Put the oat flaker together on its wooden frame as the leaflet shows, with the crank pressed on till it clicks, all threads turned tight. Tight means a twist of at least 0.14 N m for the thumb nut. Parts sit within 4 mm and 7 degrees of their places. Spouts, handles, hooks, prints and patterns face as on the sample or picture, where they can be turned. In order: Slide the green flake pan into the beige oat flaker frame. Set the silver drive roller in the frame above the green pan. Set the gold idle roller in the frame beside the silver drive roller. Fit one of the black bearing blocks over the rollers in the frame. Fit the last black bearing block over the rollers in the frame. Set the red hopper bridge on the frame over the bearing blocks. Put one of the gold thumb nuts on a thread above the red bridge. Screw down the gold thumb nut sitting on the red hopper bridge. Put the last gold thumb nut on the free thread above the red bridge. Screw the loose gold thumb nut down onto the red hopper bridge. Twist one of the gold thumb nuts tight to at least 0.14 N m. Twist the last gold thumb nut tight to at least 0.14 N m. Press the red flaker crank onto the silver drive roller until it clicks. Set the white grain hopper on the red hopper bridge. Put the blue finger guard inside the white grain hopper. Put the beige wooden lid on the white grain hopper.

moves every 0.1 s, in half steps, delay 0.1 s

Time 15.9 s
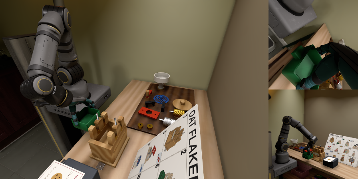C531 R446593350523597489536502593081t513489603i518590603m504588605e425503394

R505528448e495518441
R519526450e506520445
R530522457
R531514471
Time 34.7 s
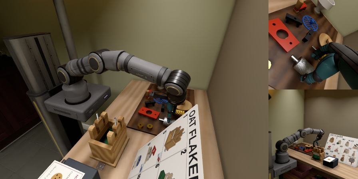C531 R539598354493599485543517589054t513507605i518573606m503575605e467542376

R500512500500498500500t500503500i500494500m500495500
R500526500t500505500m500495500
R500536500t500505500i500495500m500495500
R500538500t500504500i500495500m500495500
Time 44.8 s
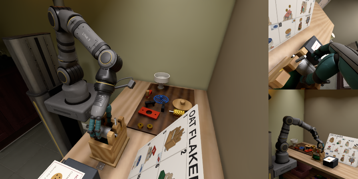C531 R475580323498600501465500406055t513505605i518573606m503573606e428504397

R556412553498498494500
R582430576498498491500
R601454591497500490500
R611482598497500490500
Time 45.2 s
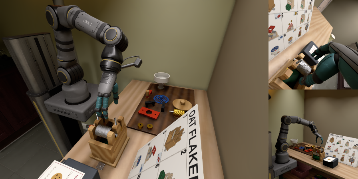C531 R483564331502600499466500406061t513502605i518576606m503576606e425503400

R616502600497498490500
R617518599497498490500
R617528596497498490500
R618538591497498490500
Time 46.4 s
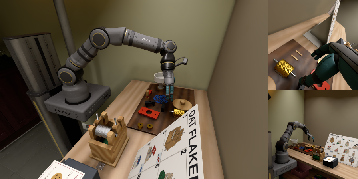C531 R545584373518598494468500405061t513502605i518576606m503576606e465525404

R542556475
R524540476
R512530483
R505516491
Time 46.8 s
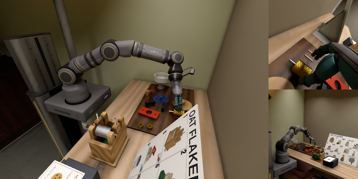C531 R554596370519598493468500405061t513502605i518576606m503576606e473538403

hold
hold
hold
hold
hold
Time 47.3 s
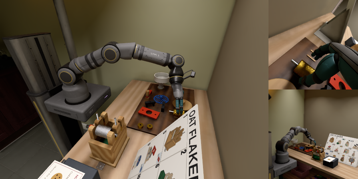C531 R555598369520598493468500405061t513502605i518576606m503576606e474539403

R499512498500502500500t500505500i500497500m500495500
R498528497500504500500
R498538497502506499500t500505500i500496500m500495500
R498540497t500505500i500496500m500495500
R499532498t500504500i500496500m500495500
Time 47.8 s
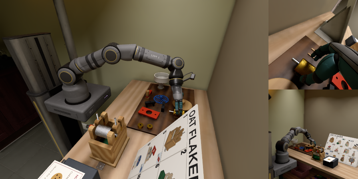C531 R555602369520598493466500406053t513506605i518573606m503571606e475541403

R499524498t500504500i500496500m500494500
Rt500504500i500496500m500494500
R499506498t500504500i500496500m500494500
Rt500504500i500495500m500494500
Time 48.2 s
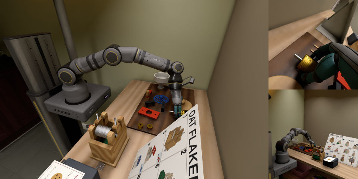C531 R554607369520598493465500406042t513511605i518568606m503564606e475543403

Rt500504500i500495500m500498500
Rt500504500i500494500m500500499
Rt500499500i500494500
Rt500501500i500498500m500498500
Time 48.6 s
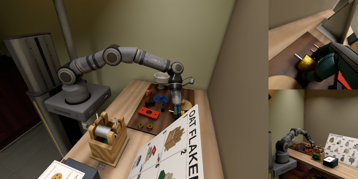C531 R554607369520598493465500406035t513514605i518562606m503561606e475543403

R499496498t500510498i500494498m500495499
R500490500t501520496i499489497m500492498
R500480500t502526493i499484496m500491497
R499466498
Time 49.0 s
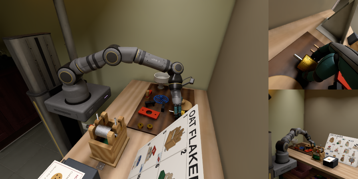C531 R554607369520598493465500406033t513515604i518560605m503560606e475543403

R499456498t502525493i500484496m501490497
R499462498i500483495
R499476498
hold
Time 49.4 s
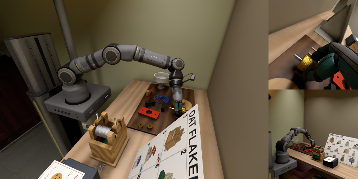C531 R555602369520598493466500406032t513516604i518560606m504560606e475541403

hold
hold
Rt501513497i499492498m500495498
R499494498t501500500i500500501m500499500
R499488498t500499500i500501500m500501500
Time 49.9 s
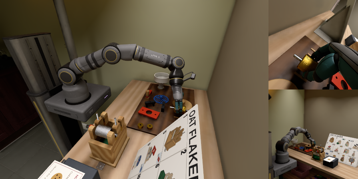C531 R555600369520598493465500406033t512515604i518560605m504560606e474541403

R499482498t500499500i500501500m500502500
R497486500t500498500i500503500m500504500
Rt500494500i500509500m500509500
Rt500489500i500513500m500513500
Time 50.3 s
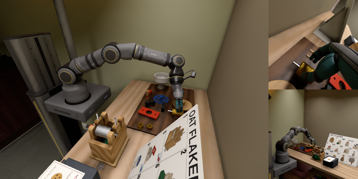C531 R555598369520598493465500406038t512513605i518563606m504564606e474540403

Rt500490500i500512499m500511499
hold
hold
R493512501500502500500t500504500i500497500m500497500
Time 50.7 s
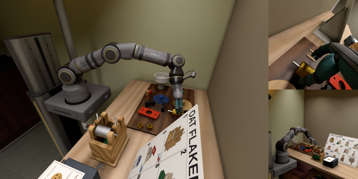C531 R554598369520598493465500406061t512503605i518576605m504576605e474540403

R488528501500504500500i500494500m500495500
R488536501t500505500i500495500
R493534501m500499500
R497530500t501511500i500493500m500497500
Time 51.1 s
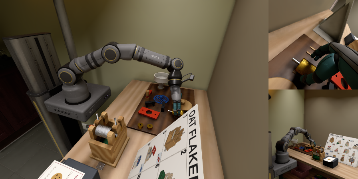C531 R553603369520598492464500407052t513507605i518571605m504572605e474540403

R500526500t500501500i500498500m500499500
R500518500i500501500
hold
hold
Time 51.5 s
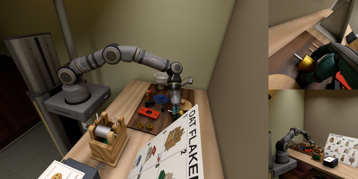C531 R553607369520598492464500407047t513510605i518569605m504570605e475541403

Ri500501500
hold
R499498498t500503500i500497500m500497500
Rt500505500i500495500m500495500
Ri500495500
Rt500504500i500495500m500495500
Rt500504500i500495500m500495500
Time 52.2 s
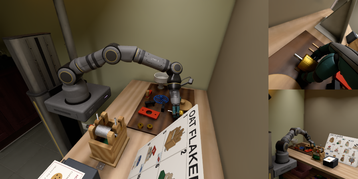C531 R553607369520598493464500407041t513512605i518566605m504566605e475541403

Rt500504500i500495500m500495500
Rt500499500i500495500m499495500
Ri500501500m499495500
Rt501510498i500495499m500498499
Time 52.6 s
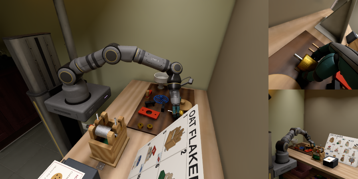C531 R553607369520598493464500407035t513514605i518561605m504561605e475541403

Rt501521496i499490498m500497499
Rt502527493i499485496m501494498
R499490498
R499480498t502525493i500483495m500491497
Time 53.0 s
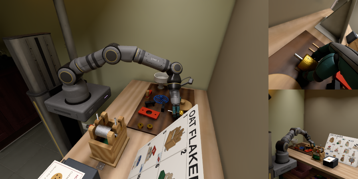C531 R553607369520598493464500407032t513516604i517561605m503561605e475541403

R499464498
R499456498
R499462498
hold
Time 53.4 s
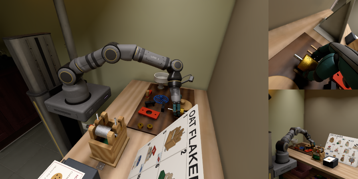C531 R553603369520598493464500407032t512516604i518561605m503561605e474540403

hold
hold
hold
R485472494494500502500
R469450486486500505500
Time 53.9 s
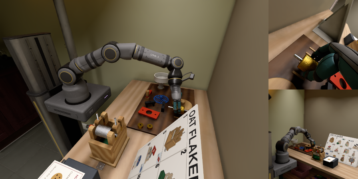C531 R553601369520598493464500407032t512516604i518560605m503561605e474539403

R439428474479500509500
R415424462473500511500
R394422451469500512500
R379426445467500513500
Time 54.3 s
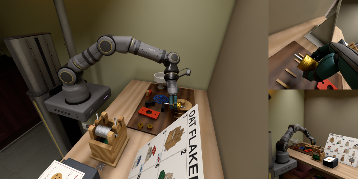C531 R544591365516597482464489407032t512516604i518560605m503560605e468529405

R371430441465500514500e414418503
R367436439465500514500
R365440437464500513500
R363444437464500513500
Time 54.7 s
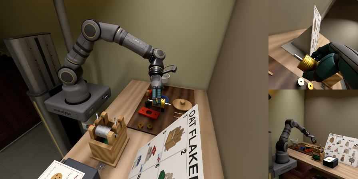C531 R523579355509592462467467412032t512516605i518560605m503560605e453514407

R363450437464500513500
R363458437466502511500
R372468440467502510500t504526493i499484496
R384480445470502510500
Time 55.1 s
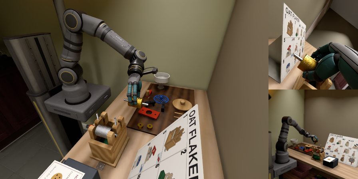C531 R499570343503582444470447421032t512516605i518560605m503560605e437505406

R409496457477500510500
R431508467485500507500
R460518481
R480520490
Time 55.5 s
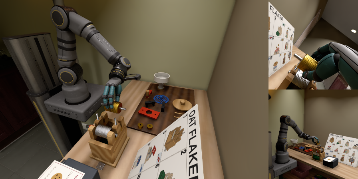C531 R481568334499573432473434430032t513515605i518560605m503560605e427503404

R493516498
hold
hold
hold
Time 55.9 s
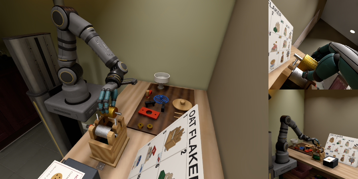C531 R478571333499572431473433431032t513515605i518560605m503559605e428503404

hold
hold
R502496499
hold
R502498499
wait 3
R500498500500496500500
R500498500500494500500
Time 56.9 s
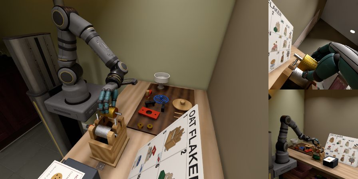C531 R478571333499572431473433431031t513515605i518560605m503559605e429503404

R500500500500492500500
hold
R499504498500496500500t502526493
R499508498
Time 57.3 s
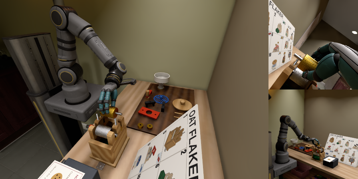C531 R478572333501572431476433430031t513515605i518560605m503559605e427503404

R499514498
R500520500
R500524500
R500528500
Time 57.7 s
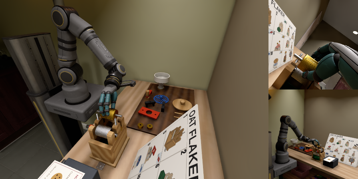C531 R478574333502572431476433429032t513515605i518560605m503559605e429503404

R500530500
R500530500
R500530500
R501530502
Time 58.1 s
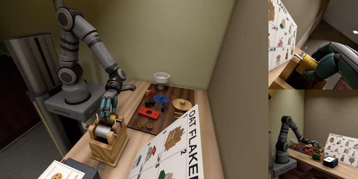C531 R478580333502572431476433430031t513516605i518560605m503559605e434504404

R501524502
R501518502
hold
Rt501526492
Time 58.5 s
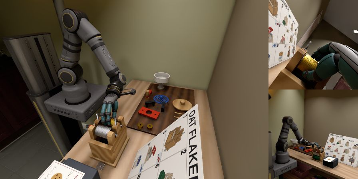C531 R478584333502572431476433430031t513516605i518560605m503559605e438506404

hold
hold
R502504499t501513497i500492498m501496499
Rt501500500i500499500m500499500
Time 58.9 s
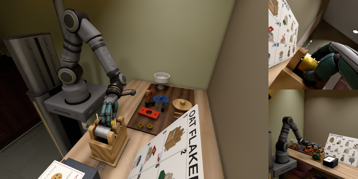C531 R478585333502572431476433430031t512516605i518560605m503560605e439506404

Rt500499500i500501500m500501500
Rt500498500i500501500m500501500
Rt500498500i500501500m500502500
R500498500t500497500i500502500m500503501
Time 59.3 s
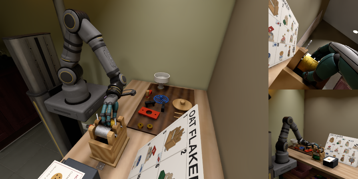C531 R478585333502572431476433430035t512514605i518563606m503561604e439506404

R501484514t500496500i500504500m500505501
R500466530500498500500i500503500m500506501
R502442539503494500500t501498500i500501500m500503501
R507426542507486499500t501501500
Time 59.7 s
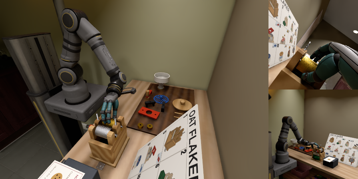C531 R478583335502572431476433430042t512511605i518566606m503566605e436505404

R525424546516470501500m500499500
R544432554524454504500
R561450559529442508500t500501500
R572468561530438510500
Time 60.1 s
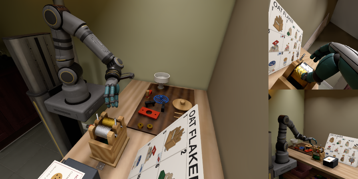C531 R482571344512578438488439422042t513512605i518566606m503566606e417502405

R582490560530436512500
R587504560529436515500
R591516559527436519500
R592524557526436520500
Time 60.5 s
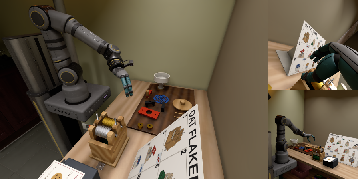C531 R496568356525588460524455414041t513512605i518566606m503566605e407502403

R593532555523436523500
R592538553521438524500
R585540548517444522500
R575540541513452520500
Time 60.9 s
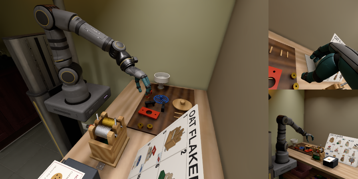C531 R512573367523596483561473426041t513512605i518566606m503566605e414502404

R563536535511460517500
R555534528508466517500
R550532525507468515500
R548534526504468515500
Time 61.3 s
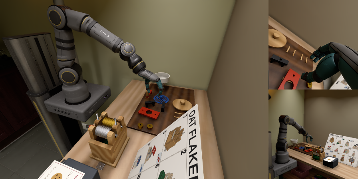C531 R524579374514599495581486443041t513512605i518566606m503566605e426502405

R552542528504466515500
R554550531505464516500
R550556529504470515500
R541554524503478510500
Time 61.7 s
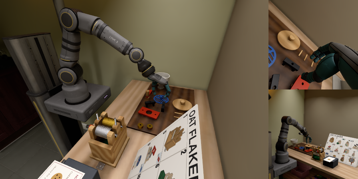C531 R533586379505600499592496460041t513512605i518566606m503566605e437506405

R525546516
R512536506
R503520500
hold
